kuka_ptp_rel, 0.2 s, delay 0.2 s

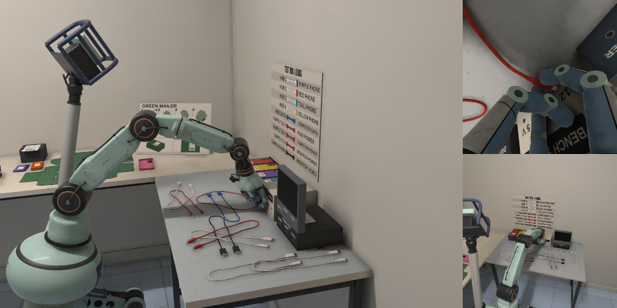R joints 9 29 71 7 50 -18, 655 -80 20, 29 2 -96, 95 9 30, 19, tips 0 28 101, 11 2 137, -12 4 138. Torso joints 74. Base. Camera 209 -1529 710, 22 93 -30, 97 -24 -2

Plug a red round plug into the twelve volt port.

PTP_REL {A1 0.24, A2 -1.67, A3 4.13, A4 2.72, A5 -6.06, A6 -2.78}
GRIP(3.7)
